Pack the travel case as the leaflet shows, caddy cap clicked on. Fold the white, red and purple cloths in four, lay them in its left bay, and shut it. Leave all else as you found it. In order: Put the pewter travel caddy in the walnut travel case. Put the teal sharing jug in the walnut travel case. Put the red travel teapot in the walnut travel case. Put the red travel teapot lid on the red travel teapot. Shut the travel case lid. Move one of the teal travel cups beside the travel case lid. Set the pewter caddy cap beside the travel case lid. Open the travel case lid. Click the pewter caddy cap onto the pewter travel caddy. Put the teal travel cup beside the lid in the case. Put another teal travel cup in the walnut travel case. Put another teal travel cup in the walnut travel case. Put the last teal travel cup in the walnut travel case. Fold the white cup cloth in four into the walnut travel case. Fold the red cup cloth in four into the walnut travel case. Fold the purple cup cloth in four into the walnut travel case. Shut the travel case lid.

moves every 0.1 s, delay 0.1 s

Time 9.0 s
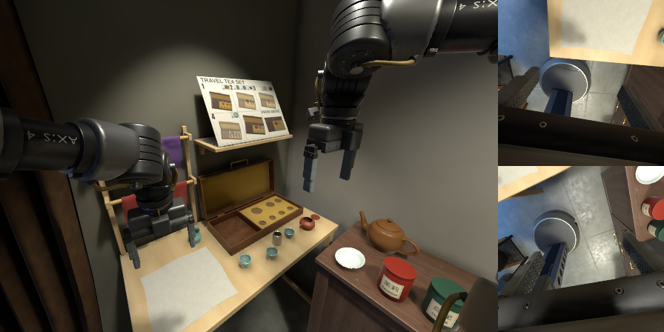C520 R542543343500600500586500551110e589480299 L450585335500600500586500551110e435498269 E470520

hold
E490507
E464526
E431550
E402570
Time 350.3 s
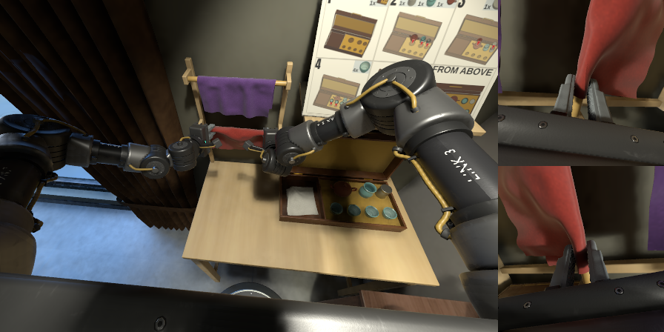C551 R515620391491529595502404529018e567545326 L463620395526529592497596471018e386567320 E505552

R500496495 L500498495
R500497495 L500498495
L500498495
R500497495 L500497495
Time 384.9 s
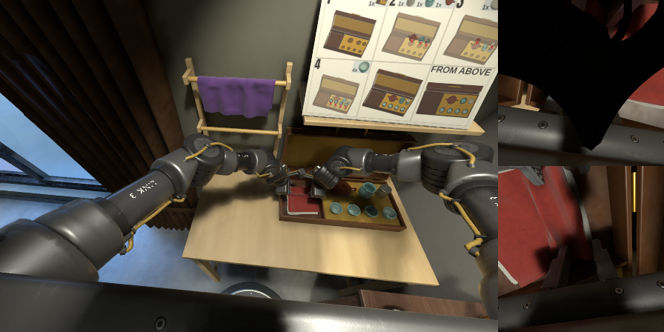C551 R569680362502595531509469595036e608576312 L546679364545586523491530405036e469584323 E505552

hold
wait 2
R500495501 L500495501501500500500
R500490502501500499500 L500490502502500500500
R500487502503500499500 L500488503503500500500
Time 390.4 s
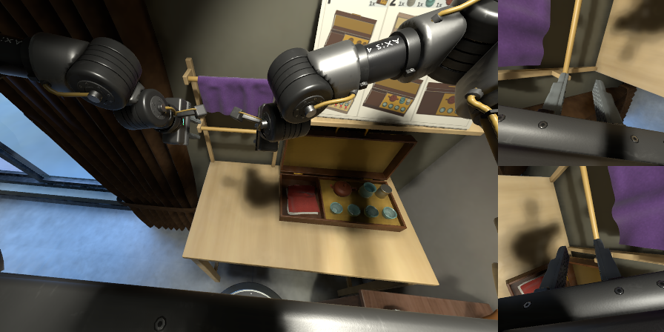C551 R506592359481572566507434574036e574516321 L459591364522574563493566425036e387516317 E505552

R502471517508501498500 L500472517508499500500
R503471518508501498500 L501472518508499500500
R504471519508500499500 L503471518508499500500
R505472519507500499500 L503471518508499500500
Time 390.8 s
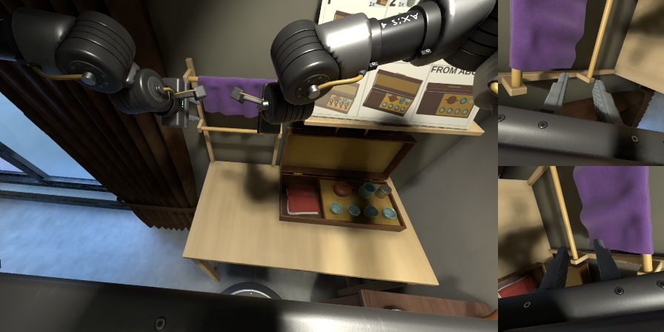C551 R507580367483565574506426567036e575510319 L460580371521567571494574433036e389512316 E505552

R506472518507501499500e503487493 L503471517508499501500
R504471517508501499500e502486493 L502471517508498501500
R503470517508500499500 L501471517508498500500
R503473516507500499500 L501474516508499500500
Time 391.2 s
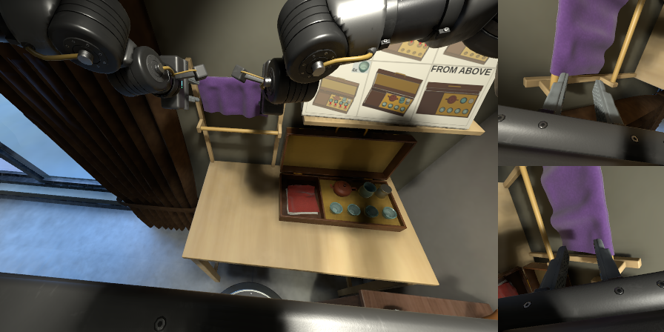C551 R509568374484557581506419558036e576506316 L461568378519559579494581441036e390508314 E505552

R503483511505500499500 L501483511e501494497
L501493505502500500500
R500499500
hold
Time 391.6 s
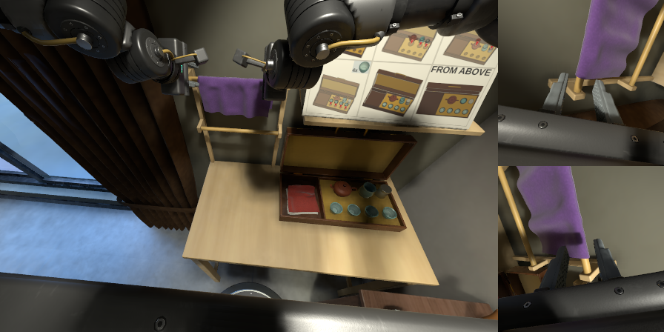C551 R510561379485552584504415553036e577504315 L461561383518553583495585447036e391505313 E505552

hold
R500503504501502499500 L501503503501500500500
R501506508502503498500 L502507507502500500500
R501508510502504498500 L503509510502500500500
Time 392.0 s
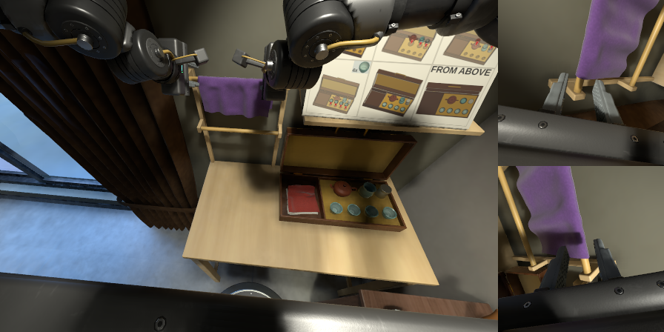C551 R510561379486551585505415552036e576504315 L461561383518552583495585447036e391506314 E505552

R501508510502504498500 L502508511503500499500
R501508509502504498500 L503508510
R501507508503504497500 L502507509503500500500
R501507508503504497500 L503507508503500500500
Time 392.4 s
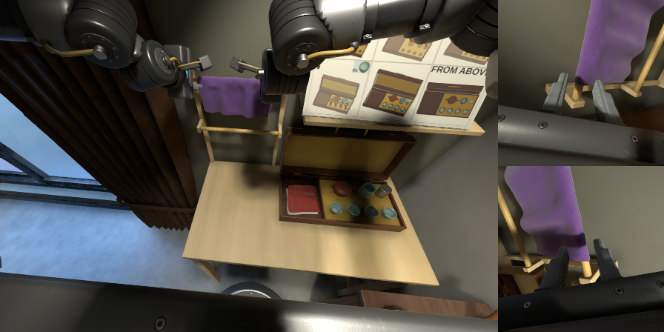C551 R510564383492549587505413550036e571506316 L462564387519550585496587450036e391510316 E505552

R501507508502503498500 L503507508
R502506508501503498500 L502507508501500500500
R502505508500503499500 L502505508501500500500
R501504507500502499500 L501504507
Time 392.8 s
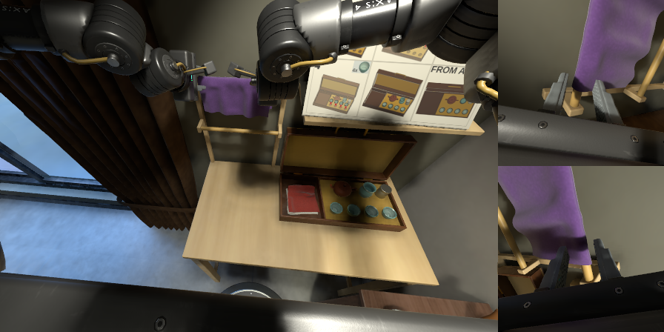C551 R511567387498547588504412547036e567508318 L463567391519547586496588453036e392514319 E505552

R500504507500502499500 L501503507
R500503507500502499500 L501503507
R501504507500502499500 L501504507
R501504507500502499500 L501504507
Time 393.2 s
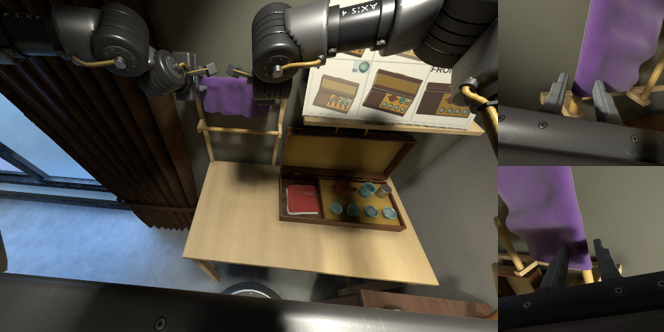C551 R511569390502547588504412547036e564510319 L464569394519547586496588453036e393516320 E505552

R501504507500502499500 L501504507
L501502504
hold
hold
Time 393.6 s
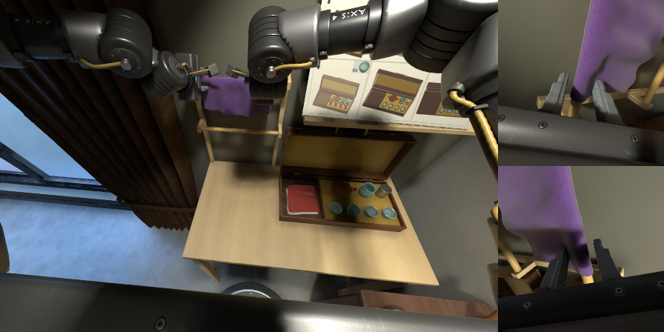C551 R511570393504547588504412547036e562512319 L464571397519547586496588453036e393518321 E505552

hold
hold
hold
hold
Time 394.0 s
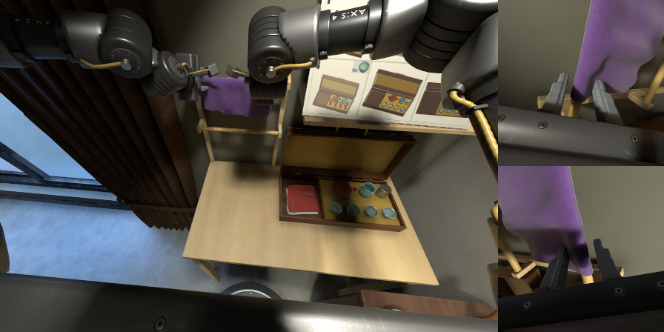C551 R511570393504547588504412547036e562512320 L464571397519547586496588453036e393518321 E505552

R501501501 L500500501
hold
hold
hold
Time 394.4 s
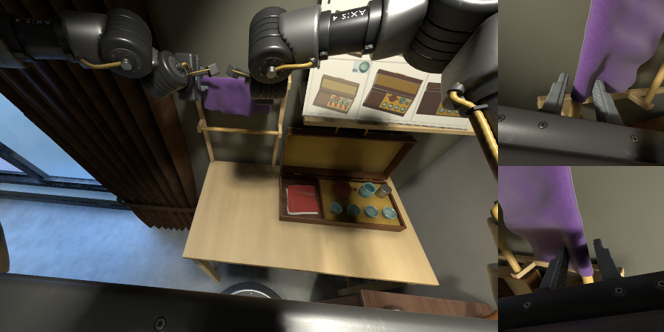C551 R511570393504547588504412547036e562512320 L464571397519547586496588453036e393518321 E505552

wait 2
R500499500500500500497 L500500500500500500497
R500499500500500500496 L500500500500500500496
hold
R500500500500500500497
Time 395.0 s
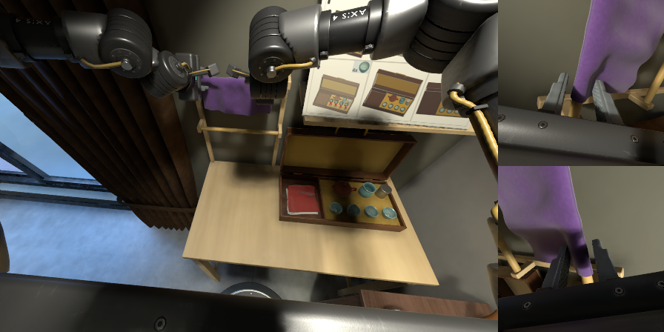C551 R511570393504547588504412547032e562512320 L464571397519547586496588453036e393518321 E505552

L500500500500500500497
R500500500500500500497
L500500500500500500497
R500500500500500500497
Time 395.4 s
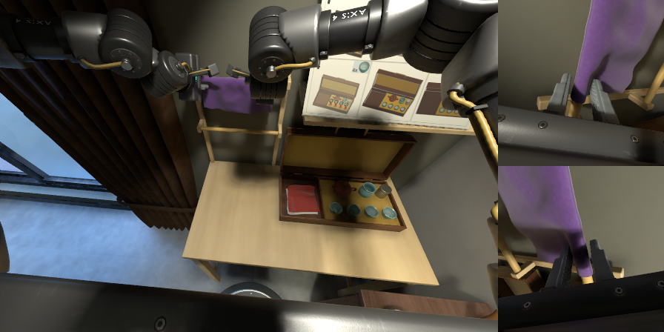C551 R511570393504547588504412547026e562512320 L464571397519547586496588453029e393518321 E505552

L500499499500500500497
R500500499500500500497
Re497496498 L500499500500500500497
R500499500500500500497 L500500500
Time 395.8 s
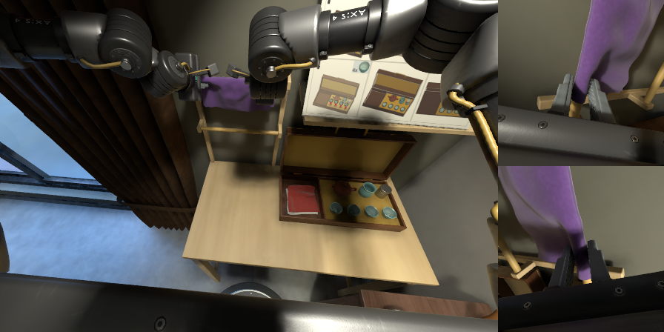C551 R511570393504547588504412547020e562512320 L464571397519547586496588453023e393518321 E505552

L500500500500500500497
hold
hold
hold
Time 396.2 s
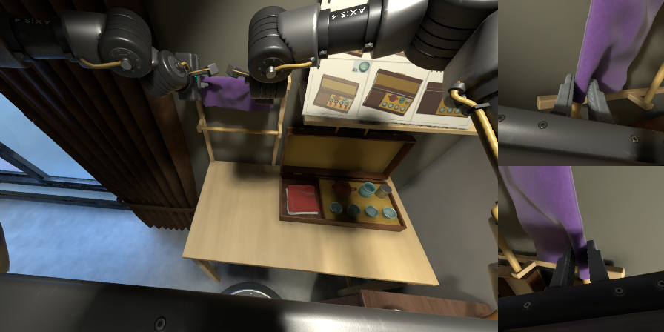C551 R511570393504547588504412547018e562511319 L464571397519547586496588453019e393518321 E505552

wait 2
R500498500 L500499499
R500498499
R500498498 L500499498
R500497497 L500498497
Le501495499
R500497496 L500498497
